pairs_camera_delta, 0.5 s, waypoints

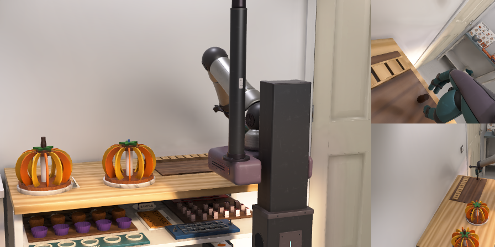R 258 102 2752, -1 99 16, 76 -10 65, 34, tips 15 22 124, 24 72 125, 6 71 125, -10 40 66, -21 39 60. Base. Camera 637, 0 -99 -17

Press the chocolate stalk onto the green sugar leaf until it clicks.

position x=+10 y=+9 z=+8 rotation rx=+0.0 ry=+0.9 rz=+0.0 grip=+1 thumb thumb_x=+0 thumb_y=+0 thumb_z=+0 index index_x=+0 index_y=+0 index_z=+0 middle middle_x=+0 middle_y=+1 middle_z=+0 ring ring_x=-1 ring_y=+0 ring_z=+0 little little_x=+0 little_y=+0 little_z=-1 | base forward=+0 left=+0 turn_left=+0.0
